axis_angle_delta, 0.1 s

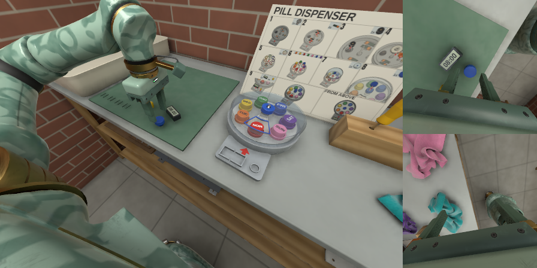R 359 -523 218, 0 0 -100, -100 -1 0, 110. L 433 318 61, -1 0 -100, -98 -18 1, 47. Base. Head 32 50. Camera 237 41 330, 54 34 -77, 53 -85 0

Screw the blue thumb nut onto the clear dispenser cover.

right position: 0.0 0.0 0.0; rotation: -0.94 0.33 0.07 0.1
left position: -0.1 0.3 -0.5; rotation: 0.84 0.52 0.13 0.3
base: 0.0 0.0 0.0
